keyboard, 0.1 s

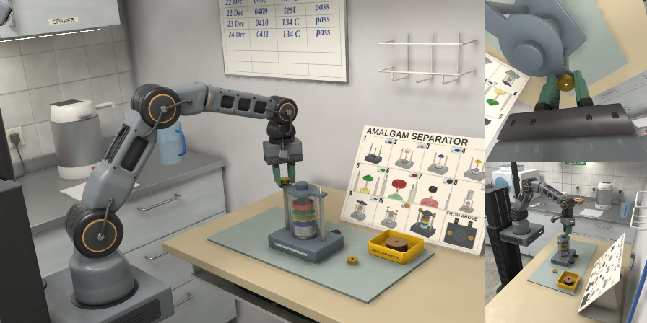R 71 491 1417, 0 100 0, -99 0 -16, 27. Base. Camera 690, -3 29 96, 100 9 0

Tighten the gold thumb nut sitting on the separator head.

> e13 x10
